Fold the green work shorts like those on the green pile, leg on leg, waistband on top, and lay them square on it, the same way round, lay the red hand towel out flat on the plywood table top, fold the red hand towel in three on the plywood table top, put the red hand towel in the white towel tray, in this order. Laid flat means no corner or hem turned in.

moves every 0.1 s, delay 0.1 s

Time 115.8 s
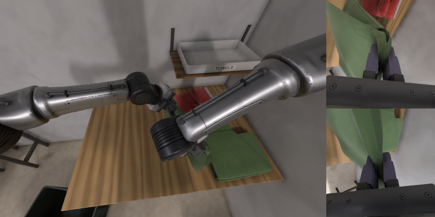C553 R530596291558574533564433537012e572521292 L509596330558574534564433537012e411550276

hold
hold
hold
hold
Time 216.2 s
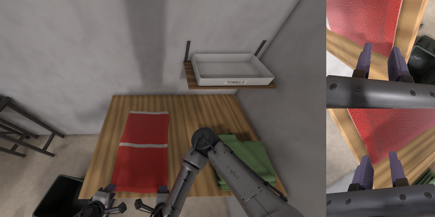C553 R499673257501582557502443582030e545616295 L438674258509582557487558419030e363614196

R500484502490500500500e512485510 L500484503490500502500
R500482506490500500500 L500482506489500502500
R501481508490500500500 L500481508489500501500
R500481509489500501500 L500481509489500502500e499494522
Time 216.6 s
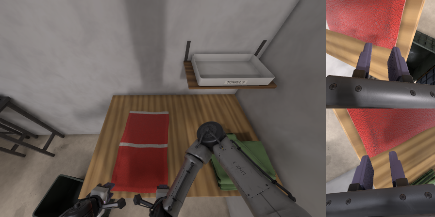C553 R499666258501589545502455589030e552609300 L437666260507589544486545412030e363612202

R499482509489500501503 L500482509490500502503e501494524
R500483511491500500500 L501483510491499501500
R500484512493500500505 L500484511492497501505
R500485512493500500500 L500485512493497501500
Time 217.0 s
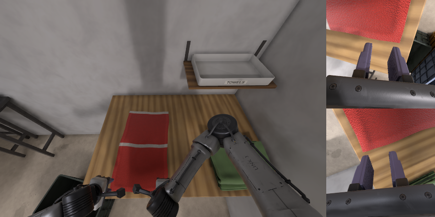C553 R499658263501595531502469595030e560602303 L438658264505595531486531406030e364610212

R500486514493500500507 L500485514493497501507
R500486516493501500500 L500486516493496501500
R500486517493501500500 L500487518494496501503
R500487518493500501500 L500487519494497501500
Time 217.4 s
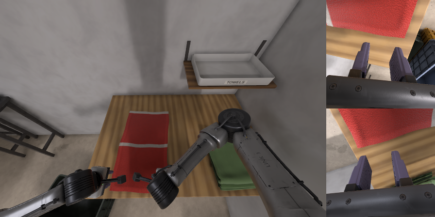C553 R499651269501598521503479598038e567596305 L437652270502598521491521403040e366610221

R500488518494500501500 L499488518494497501500
R500493512 L500493511496498500500
R500498504499500500503
L499500499
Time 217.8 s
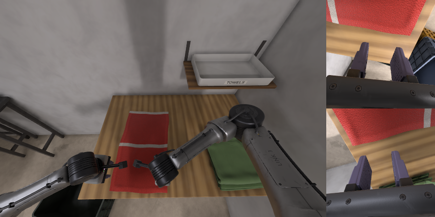C553 R499647275500599514503486599038e572593305 L437648277501599514494514401040e368609226

hold
hold
hold
hold
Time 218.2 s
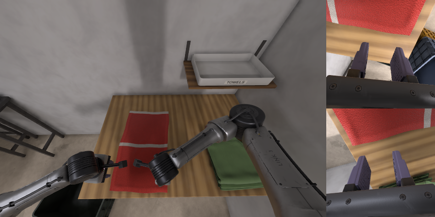C553 R499647275500599514503486599041e572592305 L437648277501599514494514401040e368609226

hold
hold
hold
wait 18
R499511493499500500500 L500511493499500500500
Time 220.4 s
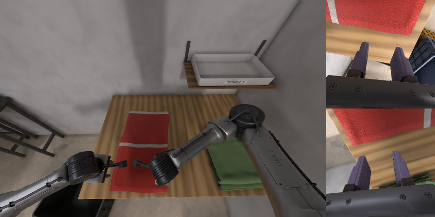C553 R499647275500599514503486599041e572592305 L437648276501599514494514401040e368609226

R498523486499499500500e492514497 L499522486498500500500
R498527482498499500500 L499526482
R498524484498499500500 L499525484499499500500
R498523486 L499523486498499500500
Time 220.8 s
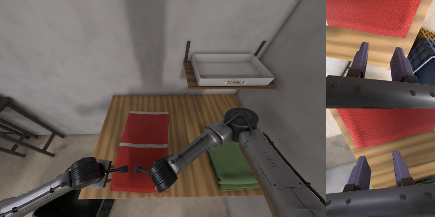C553 R499657269500599511502489599041e569600303 L437657271501599512494512401040e368613221

R498522488499499500500 L499522487
R498521488498499500500 L499521488498500501500
R499519489498499500500 L500520489
R500518490498499500500 L500518491499499500500e500503495
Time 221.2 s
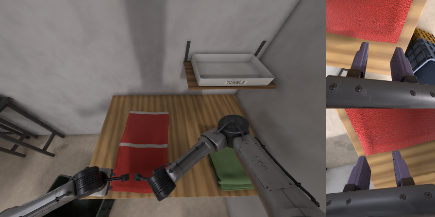C553 R498666264500600509501491600041e567607301 L437666265500600509495509401040e368616217

R499517492 L500517492498499500500
R499516493498500500500 L499515494498500500500
R500514495 L500514494
R500513496499499500500 L500513495499500500500
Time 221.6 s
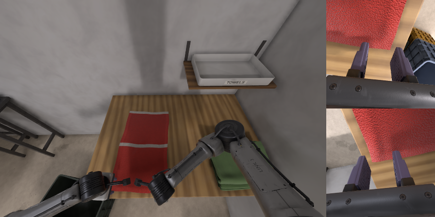C553 R497674260500600507500493600041e566612299 L437674262500600507495507400040e368617215

R500512496 L500513496
R500511497 L500511497
R500510497 L500510497
R500509498 L500509498
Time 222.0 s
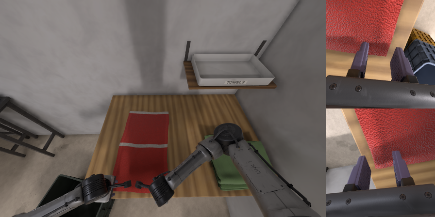C553 R498679259500600506499494600041e566615297 L437679260500600506495506400040e369619214

R500507499 L500507499
R500506500 L500506500
R500505500 L500505500
R500504500 L500503500
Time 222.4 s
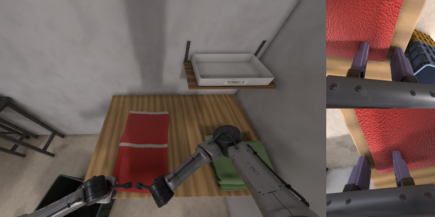C553 R497682258500600506499494600041e566617296 L437682260500600506495506400040e369620213

L500503500
R500502500
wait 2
R500501501500500500494 L500502501500500500495
R500501502501500500489 L500502502501500500490
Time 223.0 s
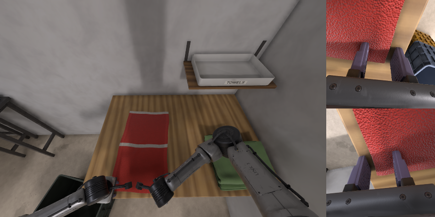C553 R497682258500600507499493600040e566617296 L437682260500600507495507400040e369620213

R500502503 L500502503
R501501503501500500489 L500502504501500500484
R501501502501500500500 L500502503502500500500
R501502501502500500493e498497502 L500503500502500500494
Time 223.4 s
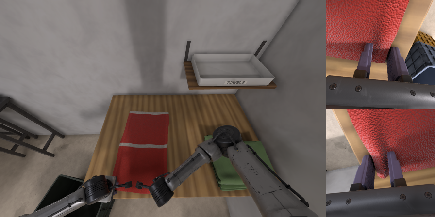C553 R497682260500600509499491600025e566617296 L437682261500600509495509401025e370621213

R501502502503500500500 L500502501502499500500
R501502502503500500495 L500503502502499500494
R501502503504500500500 L500503502504500500500
R501502502504500500496 L500502501505500500496
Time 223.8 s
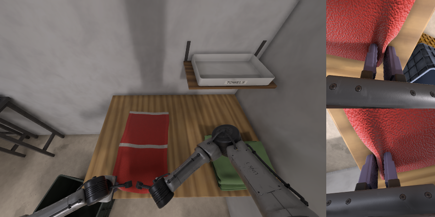C553 R497682261500599513499487599014e564616297 L437682262500599513496513401013e369621212

R501502503503500500500 L500502502503500500500
R501501504502500500497 L500502503501500500497
L500502504
R501502503 L500502503
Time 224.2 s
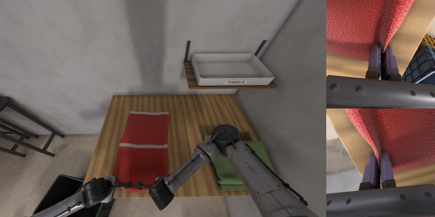C553 R497682262499599517499483599006e564616297 L437682263501598517496517402006e369621212

hold
hold
L500502501500500500490
hold
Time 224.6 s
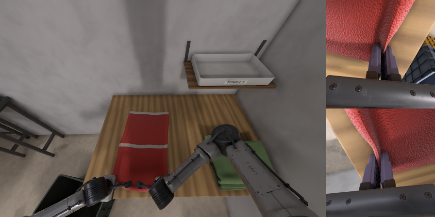C553 R497682262499599517499483599006e564616297 L437682264501599517496517402005e369621212

hold
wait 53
R501498503499501499500 L500499502
R501495504 L500496503499500500500
R501493505498500500500 L500493505498500500500
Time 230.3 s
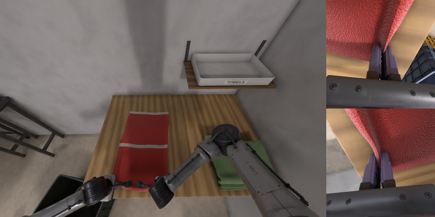C553 R498681263500599516500484599006e564615298 L437681264501599516496516401005e369621213

R501492505498500501500 L499492505498500500500e499494508
R501491506498501500500 L499491506498500500500
R500490506497501500500 L499490506497499500500
R500489508497500500490 L500489508497499500500
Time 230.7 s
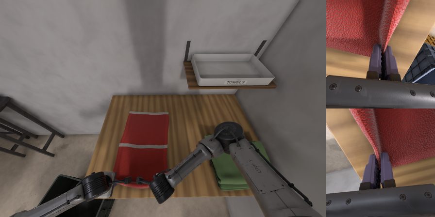C553 R498677265500599512501488599006e567612299 L436677267501599513496513401005e369619216

R501487510497500500500 L500488510497500500500
R501486512496501500500 L500486512496500500500
R500484513496501500500 L500484514496499501500
R501483515496500500500 L500483515496499501500
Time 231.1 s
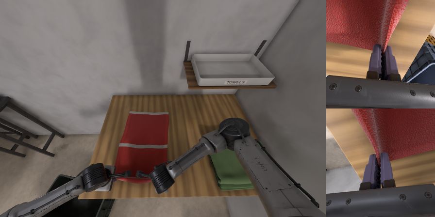C553 R498671270500600507501493600005e570607301 L436671272500600507497507400005e370617221

R501482517496500500500 L500482517495499500500
R501482518495501500500 L500481518495499500500
R501482519495501500500 L500482518495500500500
R501483518495500500500 L500483518495500500500
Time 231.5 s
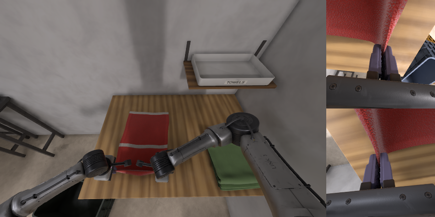C553 R498663278500600501502499600005e575600303 L436663279500600501497501400005e372615229

R501484518495500500500 L500484518495499500500
R501486518495501500500e507485503 L500486518496499501500
R501488517495500500500 L500488517496500501500
R501489516495500500500 L500489516495500500500
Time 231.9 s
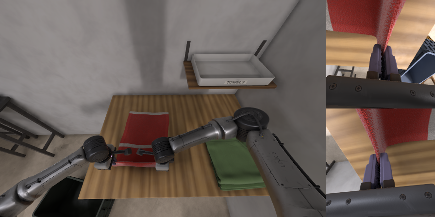C553 R499657286500600493502507600005e578594304 L437657287500600494498494400005e375614236

R501490516496500500500 L500489516495500500500
R501491516496500500500 L501490516495500500500
R501492515495500500500 L501491516495500500500
R501493515495500500500 L500494515495500500500
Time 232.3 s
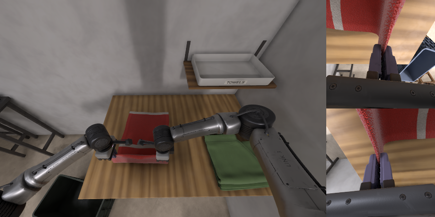C553 R499652293499599486502514599005e579592304 L437652295500599486498486401005e379612243

R502496515495500500500 L500496515496500501500e508494515
R501500515495500500500 L500500515496500501500
R501504516495500500500 L500503516495500500500
R501507516495500500500 L501507516495500500500e511495515
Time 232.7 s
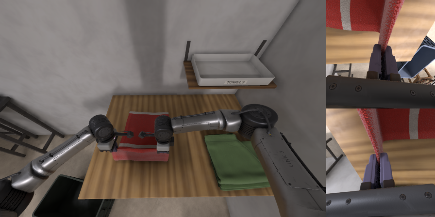C553 R499652300499598479502521598005e580592304 L437652302500598479498479402005e383611249

R502510515495500500500 L501510516495500501500e510492515
R501511515496500499500 L500511515495500500500e511494514
R501512515496500499500 L500511515496500500500
R501512514496500500500 L500511514496500500500
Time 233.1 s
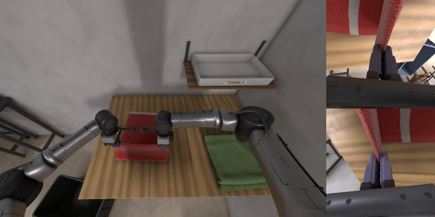C553 R500657306500596473502527596005e578594304 L437657308500596473498473404005e389609255

R501512514495500500500 L500512514496500500500
R501513514495500500500 L500513514496500501500
R501514515496500500500 L500514515496500501500
R501515514496500500500 L500514515496500500500
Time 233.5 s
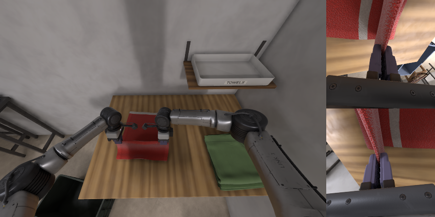C553 R500662313499594467502533594004e575598303 L438663314499594467498467406005e396610260

R501515514496500500500 L500514514496500500500
R500515513496500500500 L500515513496501500500
R501515513496500500500 L500515513497501501500
R501515512497500500500 L500514513497500501500
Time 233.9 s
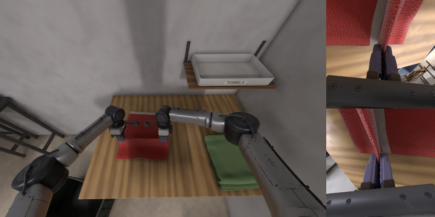C553 R500669319499592461502539592004e571602302 L438669320499592461498461408005e404612265

R501514512497500500500 L500513512497500500500
R500513511 L500512511498500500500
R500511510498500500500 L499510510498500501500
R500510509 L500509509
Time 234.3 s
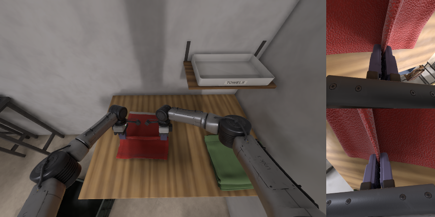C553 R500674324498591458502542591004e566606302 L438674325499591458498458409004e413612270

R501509508499500499500 L500509509499500500500
R501508507499500499500 L500508508
R501507506499500500500 L500507507499500500500
R501506506 L500506506
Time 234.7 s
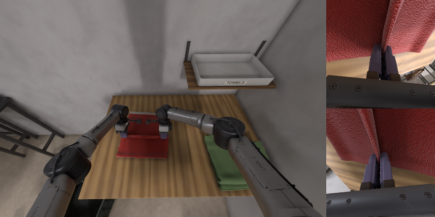C553 R500678327499590456502544590004e562608301 L438678329499590457498457410004e421612273

R500505506 L500505505
R500503503 L499503503
R500501501
hold
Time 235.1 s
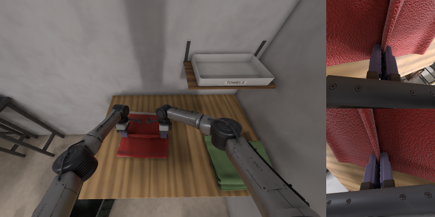C553 R500679328499590456502544590004e560608301 L438679330499590457498457410004e425612274

hold
R500500501500500500510 L500500501500500500510
R500501503502500500514 L499501503502500500515
R501501504504500499500 L500501504504500500500
R501501504506500499521e504494503 L500501503506500500522
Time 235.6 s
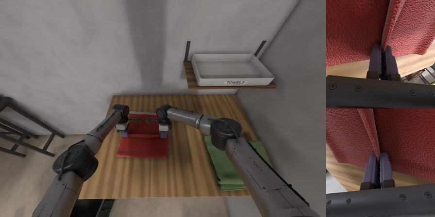C553 R500680330499591460502540591007e560608301 L438680331499591460498460409008e424612274

R500501504507500500500 L500501503508500500500
R500500504508500500517 L500501504508500500517
R500500504509500500500 L500500504509500500500
R500500504509500500506 L501500504509500499506
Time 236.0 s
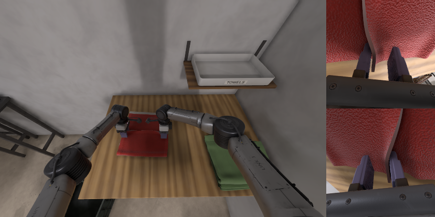C553 R500680331499595469502531595033e564605302 L438680333499595469498469405033e417613271

R500500504508500500500 L500500504508500499500
R500499503507500500500 L500499504507500500500
R500499502505500500500 L500499502505500500500e491497497
R500500501503500500500 L501500500503500500500
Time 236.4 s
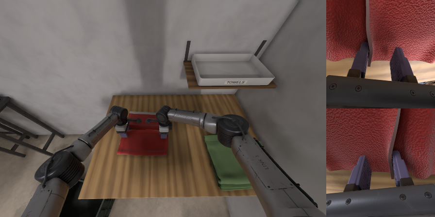C553 R500679333499598481502519598039e566604302 L438679334499598481498481402039e412613269

hold
L500500501
R501500503501500499500 L500499504501501500500
R500499506502500499500 L500499506502501500500
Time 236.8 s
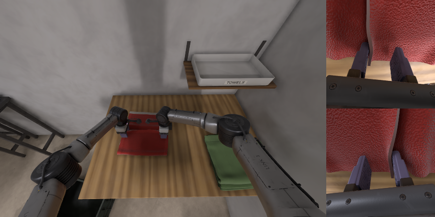C553 R500680333499598482502518598039e566604302 L438680335499598483498483402039e412613269

R499499507503500500500 L500500507503500500500
R500499507 L500500507
R501499508502500500500 L500499508502500500500
R500499509502500500500 L500499509503500500500
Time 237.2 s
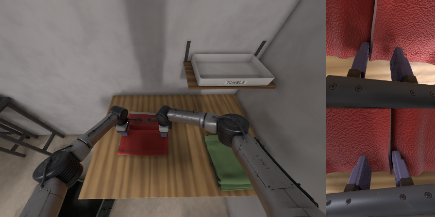C553 R501679336500599486503514599039e565603302 L438680338499599486498486401039e413612270

R499499509503500500500 L500499509
R499498509503500500500 L500498508502500500500
R501496510503500500500 L500496509504500500500
R501493510504500500500 L500493511505500500500
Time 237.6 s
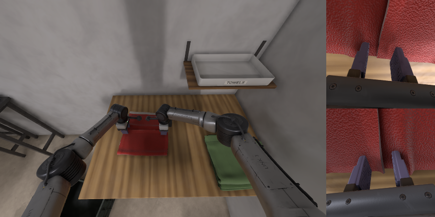C553 R501679340500599490503510599039e564603303 L438679341499599490498490401039e415612271

R501490510505500500500 L501490511504500499500
R501489510505500500500 L502489510504500499500
R501490509503500500500 L502489508504500500500
R501490507502500500500 L501490507
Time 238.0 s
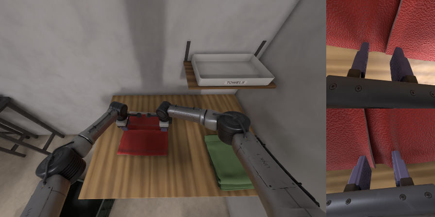C553 R501674344500600496503504600039e565600303 L439675346500600496498496400039e415610272

R501490506 L500490506501500500500
R501490506501500500500e500491503 L501490506501500500500
R500491505502500500500 L501491505502500500500
R500491503 L500492504
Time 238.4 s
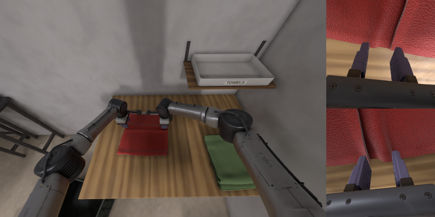C553 R501670347500600499503501600039e565596305 L439670349500600499498499400039e415608273

R501495501 L500495502501500500500
hold
L500500499
hold
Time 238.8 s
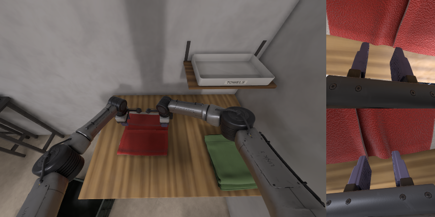C553 R501668348500600500503500600039e566596305 L439668349500600500497500400039e415607273

hold
hold
R499500499 L499500498 B501500499
R497500497 L497500496500499500500 B503499498
